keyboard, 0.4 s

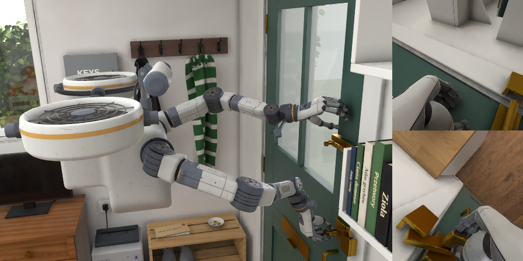R 438 715 1121, 90 41 16, -38 90 -20, 7, tips 10 37 123, 22 56 125, 5 62 126, -12 54 121, -28 54 109. L 457 329 1155, 89 44 -12, -31 78 55, 32, tips 15 -24 124, 21 -70 125, 4 -71 125, -13 -73 122, -27 -73 109. Camera 1821, -1 28 96, 100 4 0

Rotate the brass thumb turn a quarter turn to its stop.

R> f1 i16 e8 j3 x7 thumb 3 0 -1 ring -1 2 1 L> ring 0 1 0
